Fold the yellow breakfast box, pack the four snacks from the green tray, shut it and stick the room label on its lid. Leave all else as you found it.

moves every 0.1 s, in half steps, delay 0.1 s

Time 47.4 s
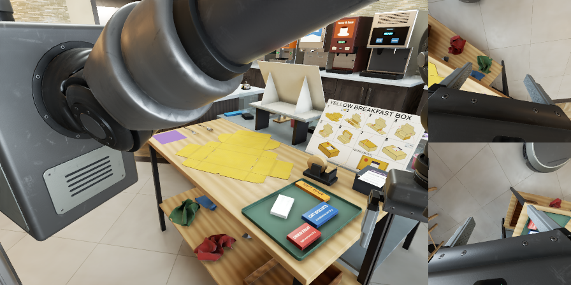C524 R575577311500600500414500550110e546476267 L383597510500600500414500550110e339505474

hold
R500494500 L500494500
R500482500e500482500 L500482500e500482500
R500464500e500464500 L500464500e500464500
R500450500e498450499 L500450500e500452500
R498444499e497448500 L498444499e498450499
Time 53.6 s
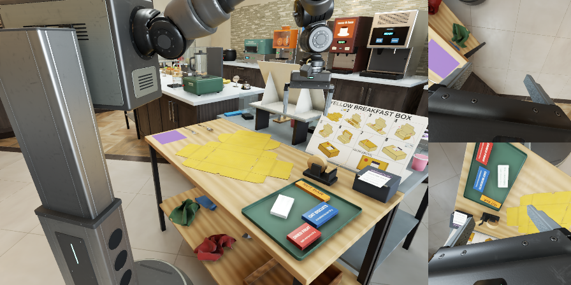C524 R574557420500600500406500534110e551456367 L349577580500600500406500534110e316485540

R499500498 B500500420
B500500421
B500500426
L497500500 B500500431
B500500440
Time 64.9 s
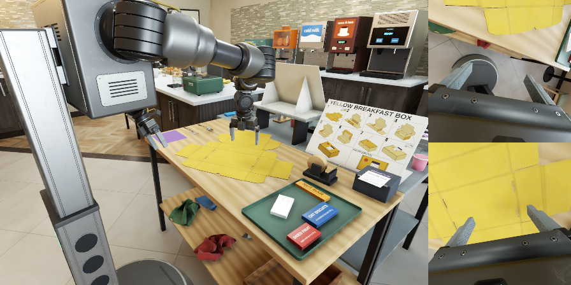C524 R535619505507598516590500456101e532525441 L439613486547587486556458429110e380539558

R499592524500498500500 L501500501500500500460
R498580514 L500500500500500500460
R499564507 L499500499500500500460
R499542501 L499500499500500500460
R500524500 L500500500500500500473
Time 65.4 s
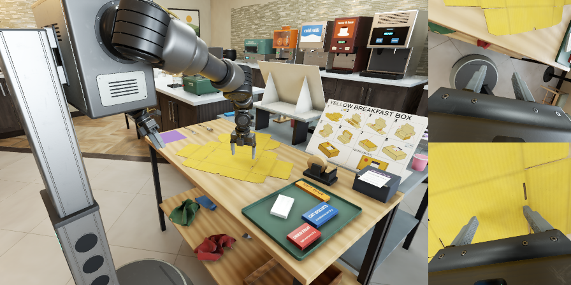C524 R535639509507599515590500457095e517537449 L439613486547587486556458429040e380540558

R501512501
R501510501
R500508500
hold
hold
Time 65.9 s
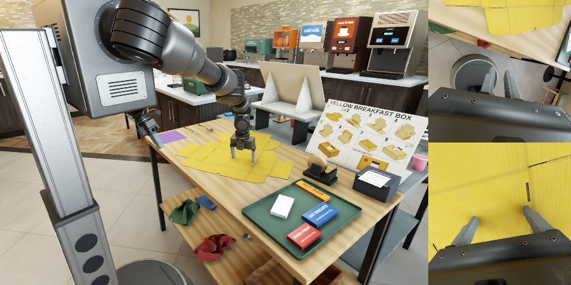C524 R535641510507598516590500457095e514539450 L439613486547587486556458429020e380539558

hold
hold
R499506499 L503508500500500500497
R497508497 L503516500
R481510488500508500500 L504520498
R463508478500516500500 L503520500500500500496
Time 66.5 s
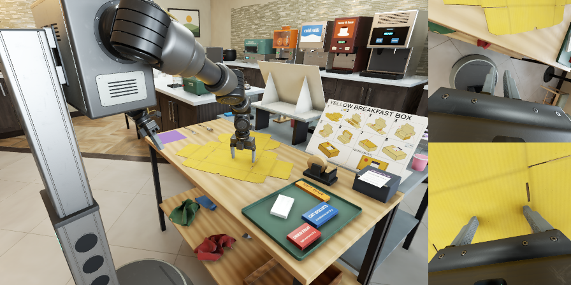C524 R534641509508598516590500456094e516538448 L440615486547587486556458429017e379542557

R450510472499518501500 L504520498
R448508470499518501500 L504520498500500500497
R450508469499520501500 L503520500
R451508470499520501500 L503520500
R448508470499520501500 L503522500
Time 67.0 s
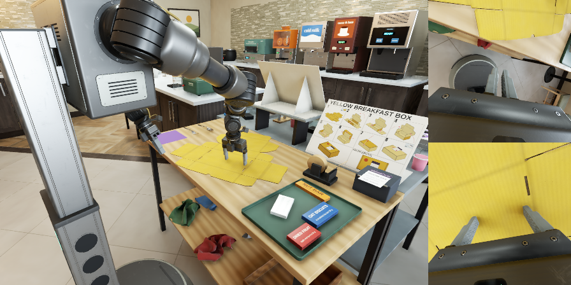C524 R523641503511598515581500441095e524540441 L440621486547587486556458429010e376545555

R448508470499520501500 L504520498
R451508470499520501500 L503520500
R451508470499520501500 L503520500500498500496
R451508470499520501500 L503520500
R450508472499520501500 L504520498500500500490
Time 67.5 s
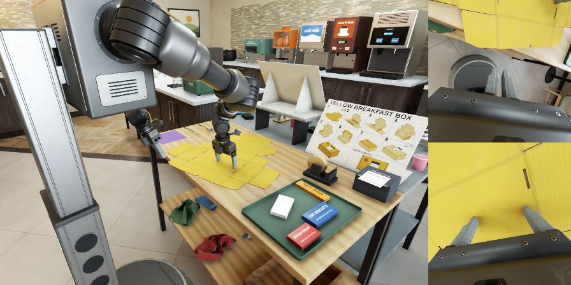C524 R511641496513598513569500428095e524544438 L441626486547587486557458429007e375549553

R448508470499520501500 L504520498
R450508472499518501500 L504520498
R467508480499512501500
L500504500
hold
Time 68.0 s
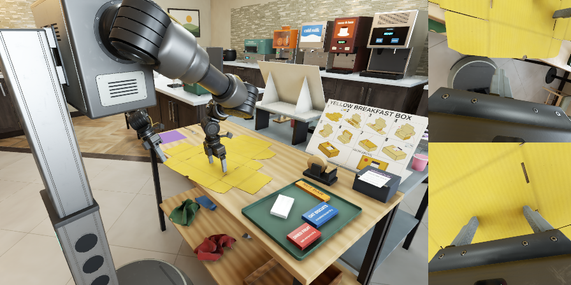C524 R503641492514598511560500420095e523547436 L442629485547587486556458429000e375551552

hold
L501500501
hold
hold
L503500500
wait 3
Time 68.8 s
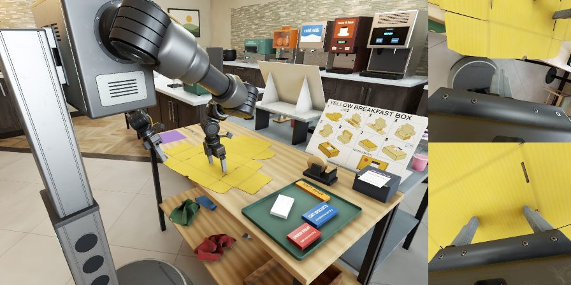C524 R503641492514598511560500420095e523547436 L442630486547587486556458429000e375551552

R499500499499488501500
R499494499499476501500
R504490501500472500500
R513488504500476500500
R526496508500484500500
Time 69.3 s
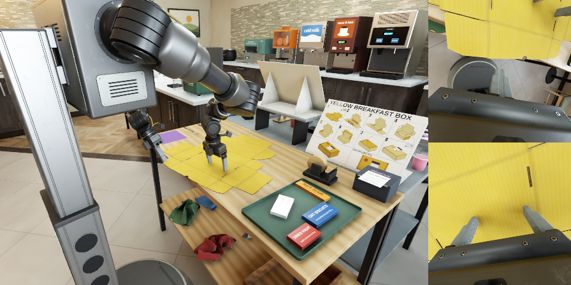C524 R503640492512599512573500431095e525545436 L442630486547587486556458429000e375551552

R534504513
R529512511
R511516505
hold
hold
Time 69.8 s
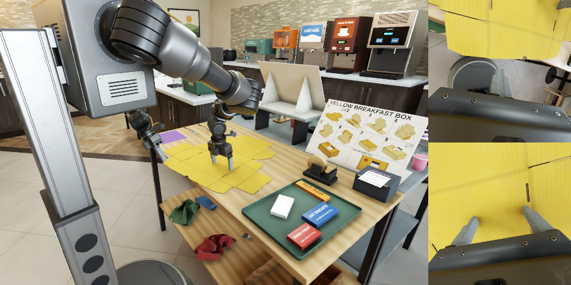C524 R508641494512598513575500434094e525544436 L442629486547587486556458429000e375551552

R499508499
hold
hold
R499512499 L518518484499486499500
R499518499 L536538468499476499500e529554458
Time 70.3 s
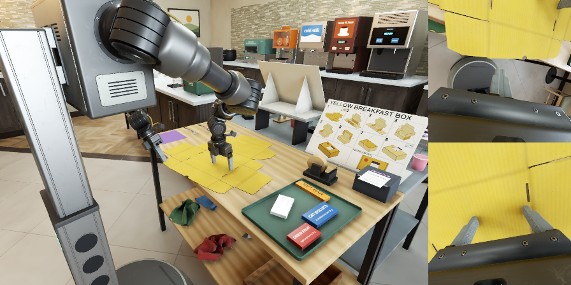C524 R508641494512598513575500434094e526544436 L442630486547587486557458429000e375551552

L542550465500474500500
L535552475501480499500
L524554490500488500500
L513554501500494500500
L509556508
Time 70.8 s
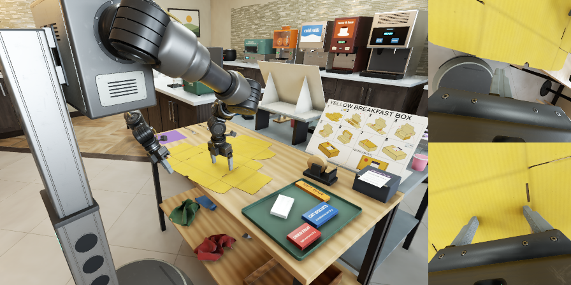C524 R508641494512598513575500434094e525544436 L450644479549587494568457440000e382564540

L509554508
L520538522
L531516535
L528490532
L518472522e512478522
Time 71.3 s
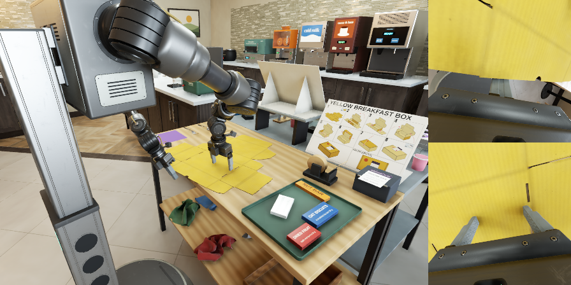C524 R509641494512598513574500433095e525544436 L454651484549587494568457440000e383565539

L515454517
L513446512
R497518494 L514442511
L514442511
L519442518
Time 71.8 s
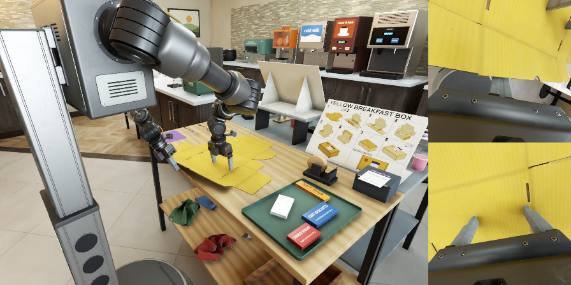C524 R509641494512598513574500433095e525544436 L456638486549587494568457440000e385559545

L525448526
L529454533
L533460537
L538468542
L539478543
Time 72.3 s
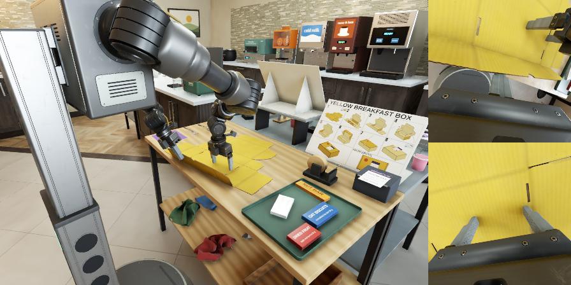C524 R509641494512598513574500433095e525544436 L463628493549587494568457440000e389552550

L541490544e522472515
L542500548e520476511
L542512548
L538518544
L526514530
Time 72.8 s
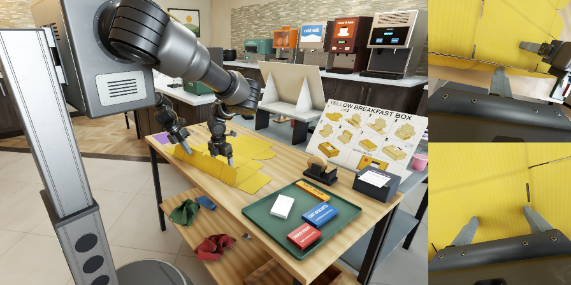C524 R509641494512598514574500433095e525544436 L471629503549587493568457440000e394547552

hold
hold
hold
hold
L475490503504502507500
L443482501505504515500
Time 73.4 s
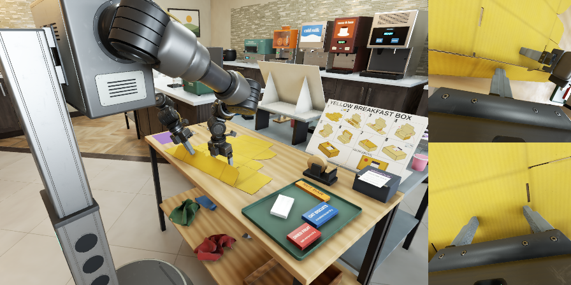C524 R509641494512598514574500433095e525544436 L472630505549587494568457440000e394547552

L422486506503504517500
L421498516503502514500
L424506525502500510500
L430510533500500508500
L437510540500502506500
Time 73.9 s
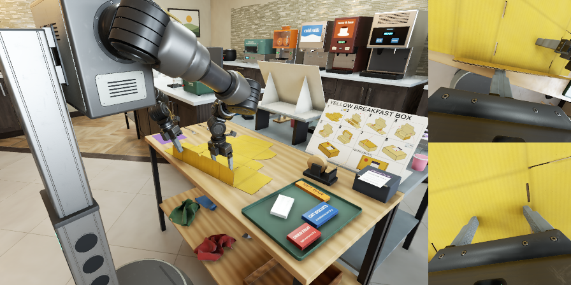C524 R509641494512598513574500433095e525544436 L454628507539592495571466438000e384542557

L452510545500502506500e451478514
R497518494 L487508546e483480512
L528504546e514484508
L558502538e540492502
L570500522e552498497
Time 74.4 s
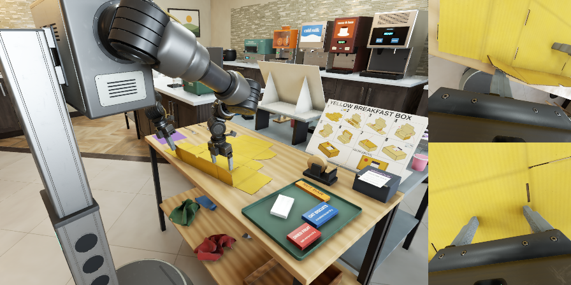C524 R509641494512598514574500433095e525544436 L450630518536593494571468437000e381538559

L572502500497500497500e555508492
L567506479494500494500e548516487
L557510458493500490500e536524482
L544512442491500489500
L527514431491500492500
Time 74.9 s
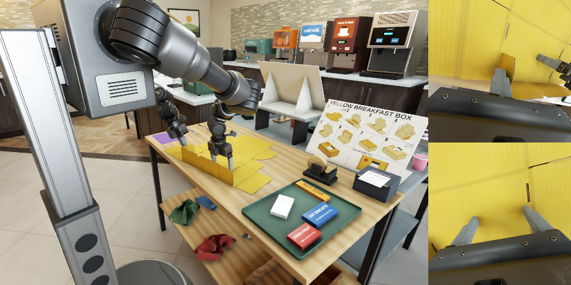C524 R509641494512598513574500433095e525544436 L466631514540591491569463438000e392542555

L515514429493500493500
L501514426
L488510434
L489506456
L494496480500500500500
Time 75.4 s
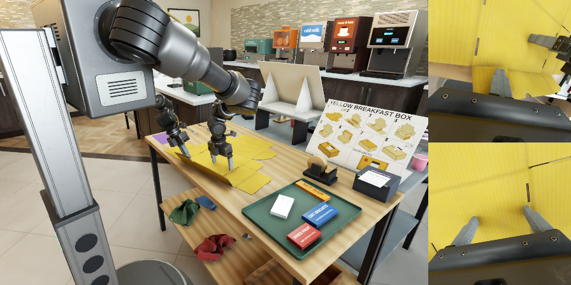C524 R509641494512598513574500433095e525544436 L467633499544589487568458440000e394549551

L500462500507498504500
L504428510519496509513
L517422519523498514500e602438506
R500512494499500501500 L532444530523498519540
R509484481503500506500 L552482544519500526535
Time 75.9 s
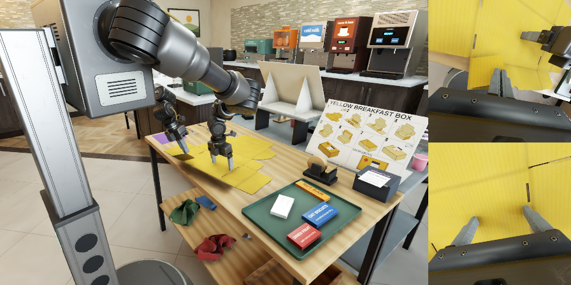C524 R509641494512598513574500433095e525544436 L468621498539592498571469437016e410540551

R517450464507500510485 L568510553516500532540
R524430448512500511500 L566532549512500531527
R521432434510500512462 L556540537510500524523
R515444420512500514500 L540550527509502517500
R511452413513500512460 L530558520507502510510
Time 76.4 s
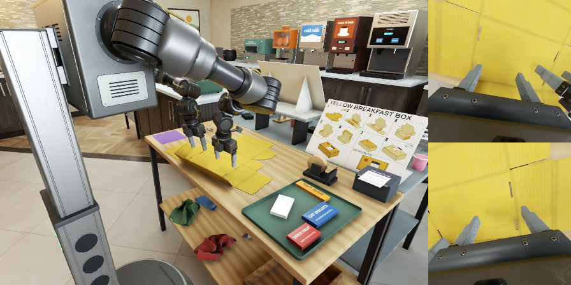C524 R513629483504598520574511434072e542538417 L483626509517598509575493434075e430537541

R509458409513500512469 L524562518506500506500
R509460409513500512466 L522560515506500506500
R498468410513500512500e534482380 L514540508
R484478410510500510487 L506516503
R464492413507500507500
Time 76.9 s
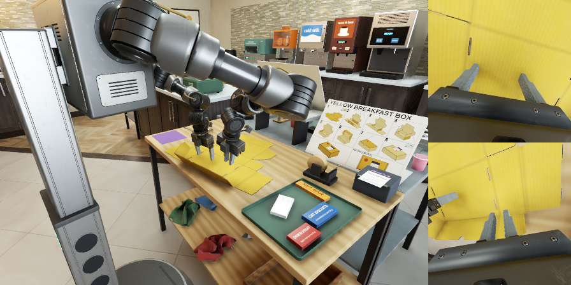C524 R514619461495595531572525436010e553535388 L488639512511599513575500434085e435541534

R450504416504500507492
R440514418503500506500
R441516422
R462510450501500501500
R485504478
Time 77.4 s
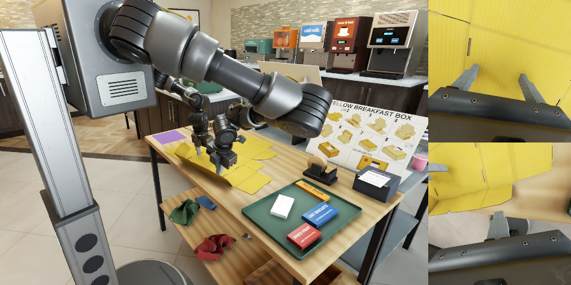C524 R502620440491593534571530436000e550539371 L488639512512598513575500434085e435541534

R499500499
hold
hold
hold
hold
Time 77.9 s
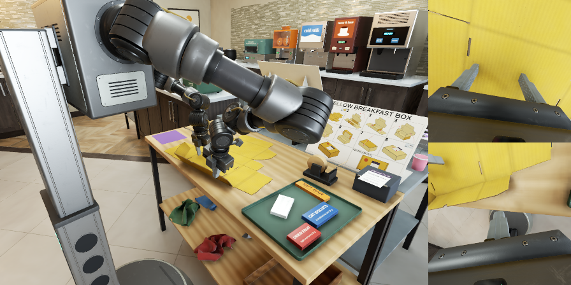C524 R501621440491593535571530436000e550539370 L488639512512598513575500434085e435541534

R499502499 L497500497
hold
R500500500 L499500499
hold
hold
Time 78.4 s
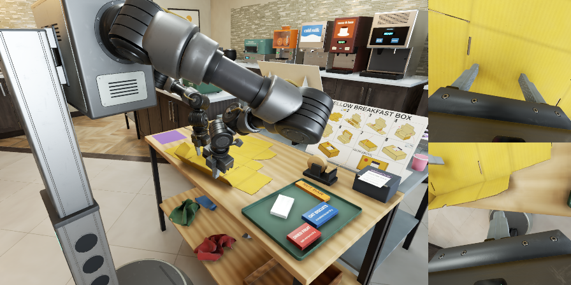C524 R501621439491593535571530436000e550540370 L487639512512598513575500434085e435541534

hold
R504526507 L500506500
R507552515501502501500 L500512500
R513556524 L499514501500502500500
R521540531501502501500 L501514501
R531518537e504498528 L500514503
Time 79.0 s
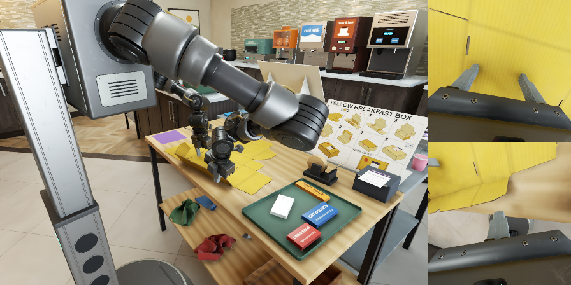C524 R503629443491593535570531436000e548544371 L487641512512598513574500433085e435543533

R536502543e509488534 L499516501500502500500
R542494548 L499518501
R544496550 L501518501
R545498554
R540498563 L499518501
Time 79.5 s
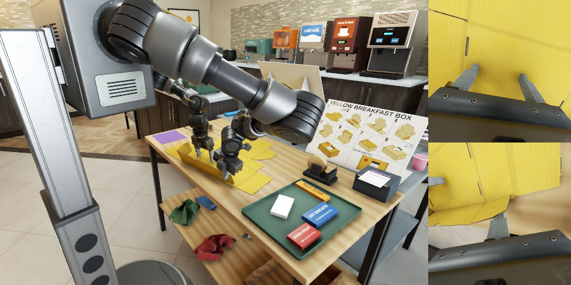C524 R512630453491593536570532436000e549542379 L488641512512598513574500433085e435543533

R526500569
R509502569 L500518500
R489504567503502503500
R470506563504500507500 L499518501
R452510548507500510500
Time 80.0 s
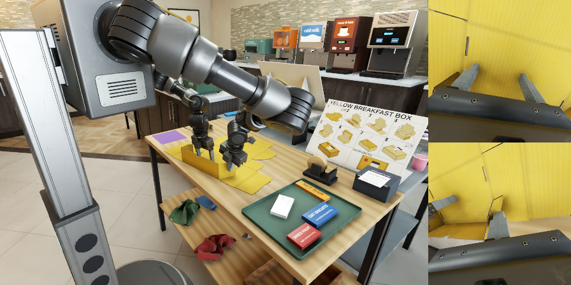C524 R514630469489592537569533436000e547544393 L488641512512598513574500433085e435543533

R440512534509500511500
R432514516507500510500
R428514506507500507500
R430512492504500504500
R436510483
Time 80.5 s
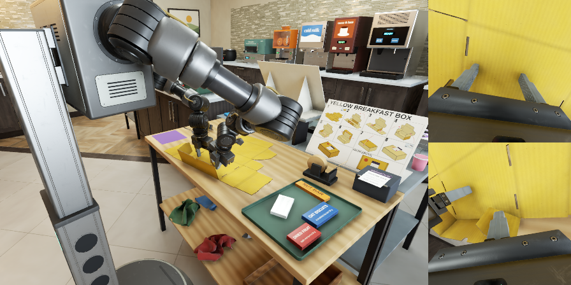C524 R499633474483589542567542438000e542552394 L488641512512598513574500433085e435543533

R460506487e492510500
R484498493499500499500
R501462501497502492500
R511426503495502485500
R523408502495502482500
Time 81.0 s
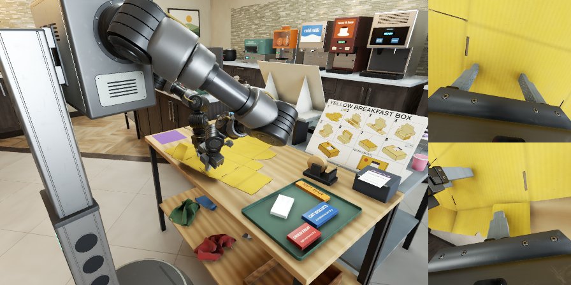C524 R492629472486590542567540438000e543549397 L488641512512598513574500433085e435543533

R537416499495502485500 L497510503501502499483
R559442493494502494500 L493476507508502491500
R582466487496500504500 L483436515518502484469
R597476482497498511500 L475418520525500477500
R600480479500496514500 L462430519528500474482e474472539
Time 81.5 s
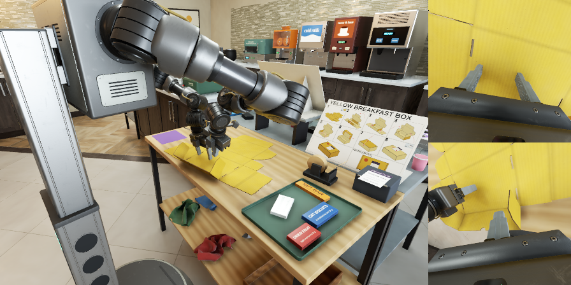C524 R505613471491592539569534436000e551537394 L486634514519596520574500432056e431539539

R600482479502496516500 L452458521529500475500e471492528
R593486481502496513500 L445478525529500475490e467508521
R562490490 L443488528529500475500
R525496497500500503500 L444490527526500475500
L462492514518500484500
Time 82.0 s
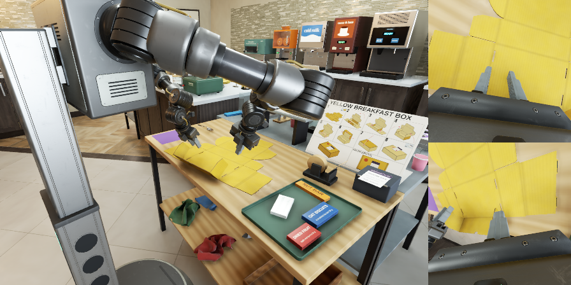C524 R526610466481590539567541438000e555530382 L473625520538582542574500433034e422540544

L483496506
L500500500503500497500
hold
L501502501500500500500
hold
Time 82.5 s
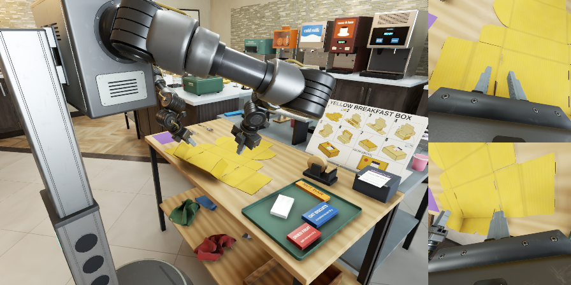C524 R526610466481590539567541438000e555530382 L470624521543577547574500433034e421542544

L497500500
hold
hold
L494512492504500496500
L485524483510502493500
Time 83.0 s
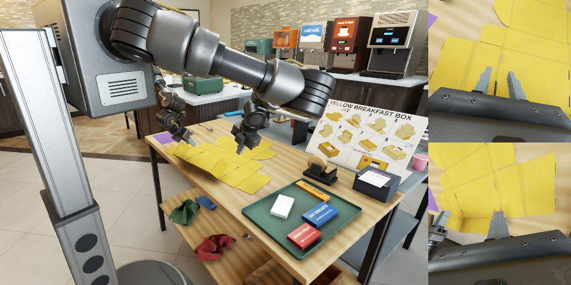C524 R525610466481590539567541438000e555530382 L470624521543577547574500433034e421543544

L481530476511502491500
L482526478511502491500
R500500500 L488518486507500493500
hold
hold
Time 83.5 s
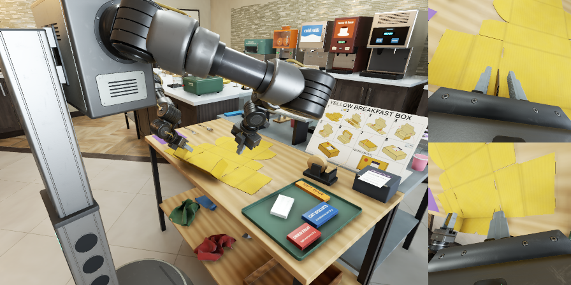C524 R525610466481590539567541438000e555530382 L466630517548570552573500432034e421549539

L500500500500500500466
hold
hold
hold
hold
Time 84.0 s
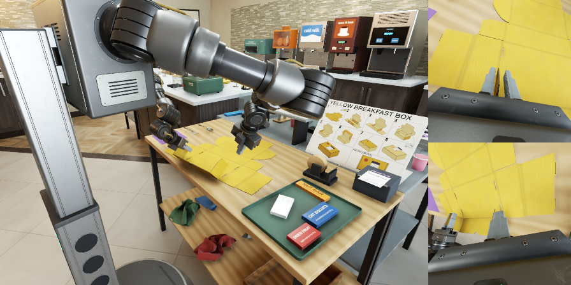C524 R525610466481590539567541438000e555530382 L466630517548570552573500432005e421549539

hold
hold
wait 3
L500502503
hold
hold
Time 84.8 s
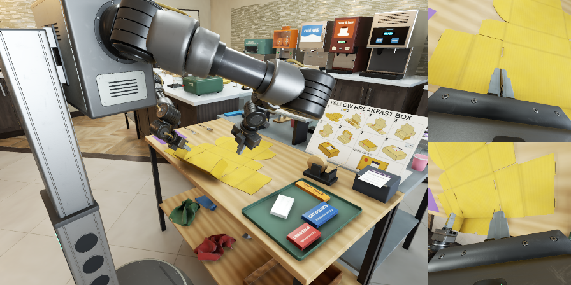C524 R525610466481590539567541438000e555530382 L466630517548570552573500432002e422548539

hold
R533510520502500504500 L504508504490500510500
R565518539503498506500 L507516510481500520500
R585524550503498508500 L510520510475500526500
R588524550504500510500 L510522510472500526500e505454524
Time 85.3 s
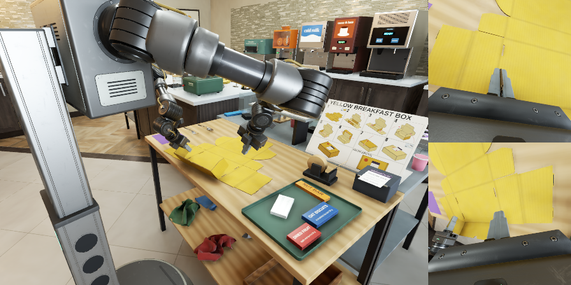C524 R535613472477589540566544439000e554531386 L468632518540581543573500432002e428538542

R585524550504500510500 L507522510472498526500e488474524
R579526548504500507500 L506522508474500525500
R567540539503500506500 L504522507475500523500
R556560528504500504500 L504522507475500523500
R543580519504500504500 L506522506475500523500
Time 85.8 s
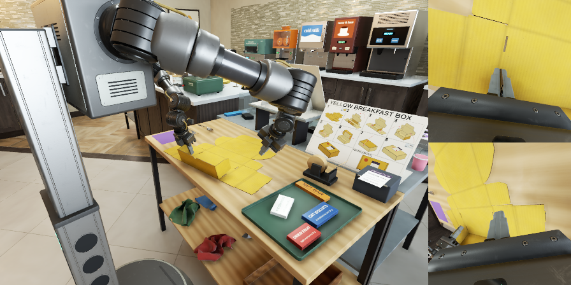C524 R554622483471585543563551441000e550533403 L469637519520596522573500432002e426533546

R530586512504500504500 L506522506476500522500
R516560507 L503522503481500517500
L502520504489498512500
R503504500 L501514501
L501510501501500499500
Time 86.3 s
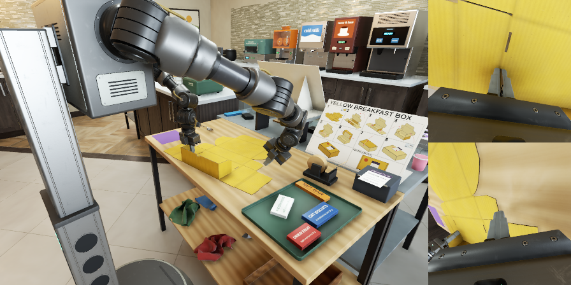C524 R558633485469584545562554443000e543539415 L470641520506600506573500432002e427533545

hold
R501502501
hold
hold
R499504504 L500508503503498494500
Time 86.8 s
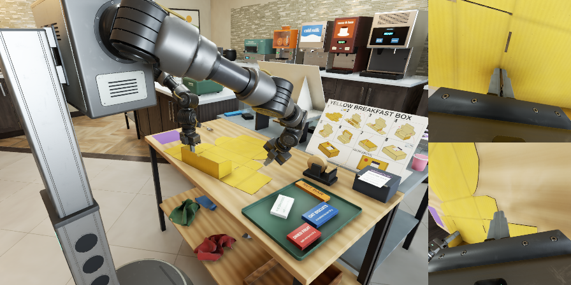C524 R558634484469584545562554442000e543540415 L470641520506600506573500431002e427533545

R496510507500498500500 L500508503500498492500
R496516507 L500508503497500489500
R499518504 L501508501494500486500
R499520504 L501508501493500485500
R499518501 L501508501494500486500
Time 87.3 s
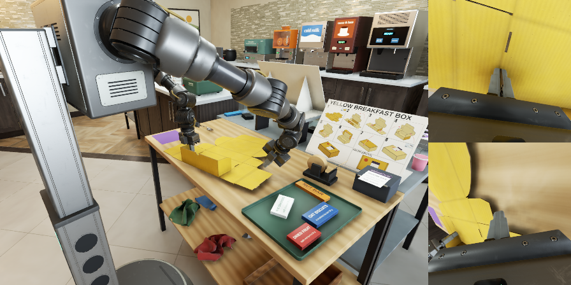C524 R557637486469584545562554443000e539542420 L470641520512599500573492432002e422533548

R496516504 L501508501495498487500
R496512504 L501506501497498489500
R489508512
R485504516
R482500519
